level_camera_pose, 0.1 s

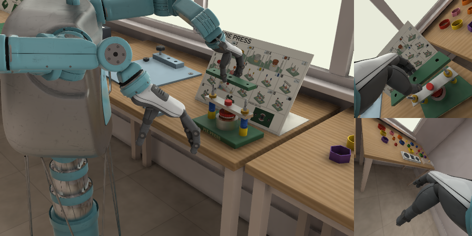R -16 453 795, 0 100 0, 99 0 -14, 96, tips 15 -12 123, 21 106 124, 4 106 125. L 185 507 1339, 2 100 1, -80 2 -60, 32, tips 14 -23 124, 23 -70 125, 6 -70 125. Base. Camera 710, 1 44 90, 100 -1 0
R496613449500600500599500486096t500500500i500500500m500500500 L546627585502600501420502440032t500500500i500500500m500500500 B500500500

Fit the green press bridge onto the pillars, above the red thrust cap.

L546630584501600501421501439017t502472491i499515496m500514495
